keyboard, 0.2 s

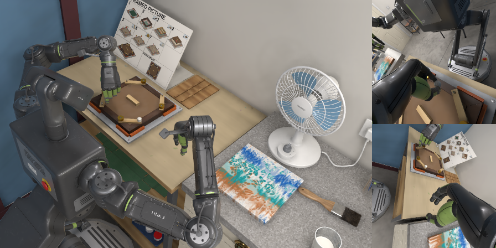R 65 994 902, 0 100 0, -27 0 96, 31, tips 15 24 124, 23 70 125, 6 70 125, -10 41 66, -21 39 59. L -233 1088 1231, 1 100 0, -19 1 98, 4, tips 15 -32 124, 16 -59 125, 7 -45 63, -10 -43 56, -22 -41 51. Base. Camera 1191, 6 70 71, 100 -8 0

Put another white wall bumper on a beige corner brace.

L> a21 f13 w17 e7 x4
